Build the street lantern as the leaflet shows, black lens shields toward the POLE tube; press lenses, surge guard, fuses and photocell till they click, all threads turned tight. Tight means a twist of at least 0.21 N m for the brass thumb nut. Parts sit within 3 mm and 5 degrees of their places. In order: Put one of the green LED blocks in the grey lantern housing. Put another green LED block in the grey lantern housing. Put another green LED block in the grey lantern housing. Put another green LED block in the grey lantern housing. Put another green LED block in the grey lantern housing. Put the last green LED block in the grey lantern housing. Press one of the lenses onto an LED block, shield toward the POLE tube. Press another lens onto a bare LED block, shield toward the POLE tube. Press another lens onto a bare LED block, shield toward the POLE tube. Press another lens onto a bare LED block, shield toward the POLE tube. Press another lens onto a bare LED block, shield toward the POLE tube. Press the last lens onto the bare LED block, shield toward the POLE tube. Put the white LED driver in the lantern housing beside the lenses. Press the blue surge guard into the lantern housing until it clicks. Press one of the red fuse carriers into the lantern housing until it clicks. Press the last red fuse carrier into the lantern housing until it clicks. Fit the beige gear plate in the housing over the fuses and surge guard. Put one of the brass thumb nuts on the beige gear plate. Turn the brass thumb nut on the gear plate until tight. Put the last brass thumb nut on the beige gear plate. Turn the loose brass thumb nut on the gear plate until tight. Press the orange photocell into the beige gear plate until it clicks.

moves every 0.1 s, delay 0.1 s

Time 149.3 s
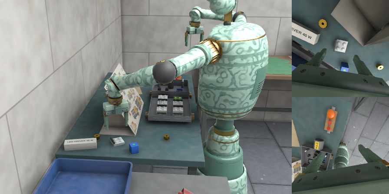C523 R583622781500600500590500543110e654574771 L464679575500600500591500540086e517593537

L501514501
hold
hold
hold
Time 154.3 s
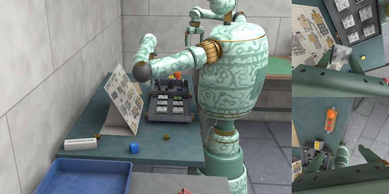C523 R583622781500600500590500543110e654574771 L505641642499600499571500429055e495603573

L534515533501520499500e496521542
L535517532501520500500e499523544
L536519532500520500500e502523545
L537520531500520500500e505523544
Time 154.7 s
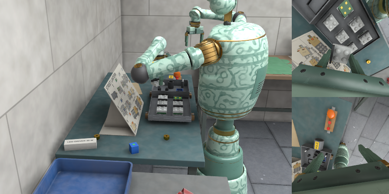C523 R583622781500600500590500543110e654574771 L519648656500600500548500412055e494611591

L537520529501519500500e509524542
L537521527501519500500e513526539
L537522526501520499500e518527538
L536524524501520500500e521528534
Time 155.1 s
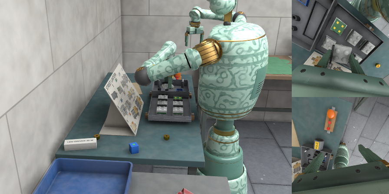C523 R583622781500600500590500543110e654574771 L534657668500600500521500402055e498622609

L535526522501520500500e524530529
L528528518501518500500e522526520
L520530512500515500500e520524509
L510528506500509500500
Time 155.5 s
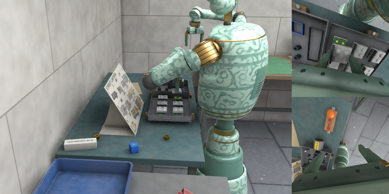C523 R583622781500600500590500543110e654574771 L546669676500600500495500400055e508633618

L504523501
L500514499
L499505499
hold
